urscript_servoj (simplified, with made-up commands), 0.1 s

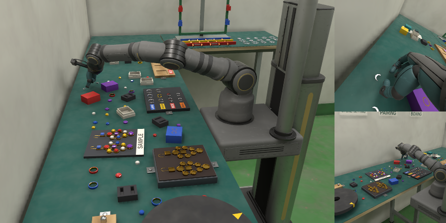R joints -9 64 -55 55 15 52 86, 631 -260 13, 33 -6 -94, -16 -99 0, 11, tips 14 23 91, 14 56 92, 6 37 63. Torso joints 395. Base. Camera 467 1013 504, -12 -89 -45, -99 14 0
servoj([-0.1594, 1.1112, -0.9669, 0.9674, 0.2594, 0.9053, 1.5038])
rq_move(221)
set_thumb([0.014, 0.023, 0.091])
set_index([0.014, 0.056, 0.092])
set_middle([0.006, 0.037, 0.063])
set_torso([0.395])
set_base([0.000, 0.000, 0.0000])

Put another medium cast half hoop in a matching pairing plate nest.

servoj([-0.1547, 1.1119, -0.9597, 0.9657, 0.2609, 0.8930, 1.4889])
set_thumb([0.015, 0.023, 0.091])
